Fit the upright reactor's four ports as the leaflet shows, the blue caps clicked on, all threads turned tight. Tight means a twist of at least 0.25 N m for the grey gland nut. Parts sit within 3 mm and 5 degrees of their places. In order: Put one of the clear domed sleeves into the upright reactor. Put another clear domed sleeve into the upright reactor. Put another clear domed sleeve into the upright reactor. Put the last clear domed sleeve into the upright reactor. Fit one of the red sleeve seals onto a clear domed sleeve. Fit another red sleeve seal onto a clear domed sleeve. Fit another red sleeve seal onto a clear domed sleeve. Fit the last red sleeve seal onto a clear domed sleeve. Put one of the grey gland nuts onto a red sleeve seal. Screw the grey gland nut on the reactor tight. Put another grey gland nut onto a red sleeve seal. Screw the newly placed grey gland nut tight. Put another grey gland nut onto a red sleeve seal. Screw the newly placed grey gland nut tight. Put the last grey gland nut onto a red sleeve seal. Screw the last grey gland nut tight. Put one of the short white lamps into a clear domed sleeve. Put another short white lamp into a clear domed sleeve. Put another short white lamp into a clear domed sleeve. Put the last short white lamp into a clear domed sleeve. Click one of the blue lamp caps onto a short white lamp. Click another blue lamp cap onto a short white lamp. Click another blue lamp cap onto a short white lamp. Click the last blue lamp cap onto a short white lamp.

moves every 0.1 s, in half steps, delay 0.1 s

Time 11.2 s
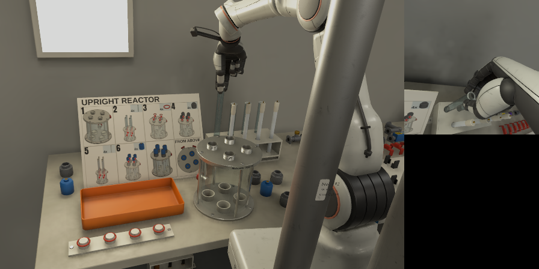C525 R526590545501600500505500600013t521550676i533584678m508585678r485561580l469559573e565509416

R504470498501460502500
R504450498
R504428498501498502500
R504408494501512502500
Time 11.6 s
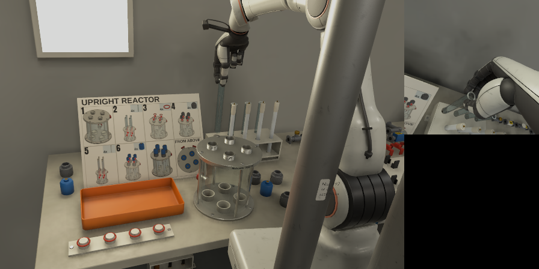C525 R526580545500600500488500599013t521550676i533584678m508585678r485561580l469559573e567508414

R503402487498522501500
R504416462498526501500
R506438435500528500500
R507458411499526498500
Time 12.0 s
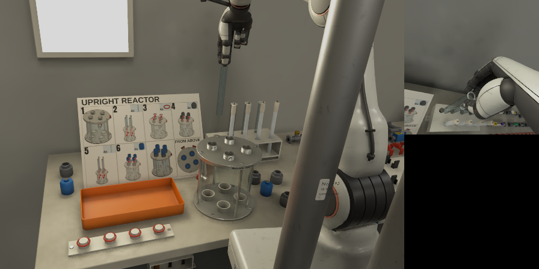C525 R527564539499600500504500600013t521550676i533584678m508585678r485561580l469559573e567506411

R506474401499524498500
R507482398499524498500
R509484397497524499500
R509484393497524499500
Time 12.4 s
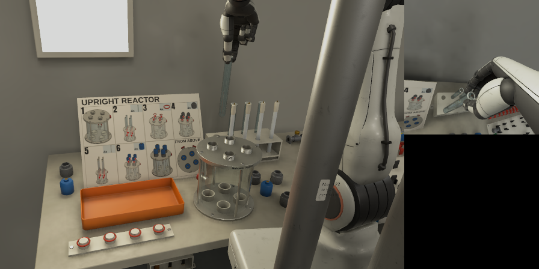C525 R528557516499600502525499597013t521550676i533584678m508585678r485561580l469559573e573501390

R509484393496524497500
R508484395495524498500
R507484398496524500500
R509484397496524500500t502528490m500485493
